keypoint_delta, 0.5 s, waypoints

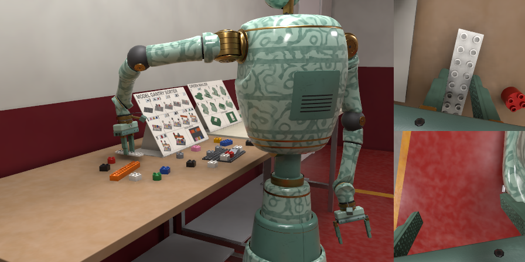R 651 763 1584, 21 96 -20, -98 21 -1, 110. L -290 409 1683, 10 99 -7, -48 -1 -88, 31. Base. Camera 1301, 0 19 98, 100 1 0

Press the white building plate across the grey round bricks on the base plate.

R500500500 L573471425494500512500500477 B500500500
